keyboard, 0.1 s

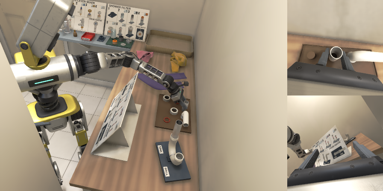R -372 787 550, 97 -26 3, 14 41 -90, 110. L 356 866 906, 67 71 -20, -29 0 -96, 37. Base. Camera 923, 6 67 74, 100 -10 0

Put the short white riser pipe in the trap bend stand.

L> x29
